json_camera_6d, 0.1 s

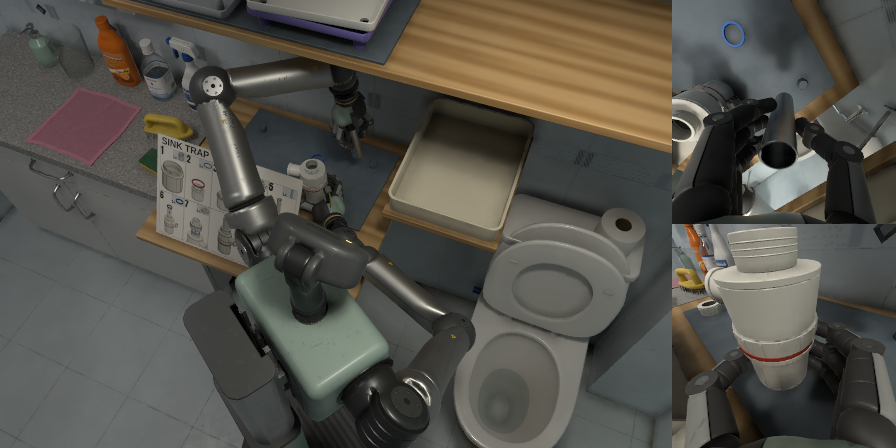R -54 -104 1623, -31 -64 70, 94 -31 13, 61, tips 0 -45 145, 23 37 146, 0 33 146, -23 33 146. L 49 -240 1553, 15 51 85, 92 -38 6, 27, tips 0 21 144, 23 -17 145, 0 -24 147, -23 -17 145. Base. Camera 1339, -4 -55 -83
{"right": {"position": [-0.054, -0.104, 1.623], "rotation": [-0.130, -0.702, -0.701, 0.942, -0.308, 0.134], "gripper": 0.061, "thumb": [0.000, -0.045, 0.145], "index": [0.023, 0.037, 0.146], "middle": [0.000, 0.033, 0.146], "ring": [-0.023, 0.033, 0.146]}, "left": {"position": [0.049, -0.240, 1.553], "rotation": [-0.349, -0.774, 0.529, 0.924, -0.377, 0.058], "gripper": 0.027, "thumb": [0.000, 0.021, 0.144], "index": [0.023, -0.017, 0.145], "middle": [0.000, -0.024, 0.147], "ring": [-0.023, -0.017, 0.145]}, "base": [0.000, 0.000, 0.000]}

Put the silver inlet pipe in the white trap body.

{"right": {"position": [-0.054, -0.104, 1.623], "rotation": [-0.130, -0.701, -0.701, 0.942, -0.308, 0.133], "gripper": 0.045, "thumb": [0.000, -0.011, 0.138], "index": [0.023, 0.019, 0.142], "middle": [0.000, 0.019, 0.143], "ring": [-0.023, 0.019, 0.143]}, "left": {"position": [0.011, -0.241, 1.513], "rotation": [-0.349, -0.774, 0.528, 0.919, -0.393, 0.031], "gripper": 0.013, "thumb": [0.000, 0.016, 0.143], "index": [0.023, -0.017, 0.145], "middle": [0.000, -0.013, 0.144], "ring": [-0.023, -0.016, 0.145]}, "base": [0.000, 0.000, 0.000]}
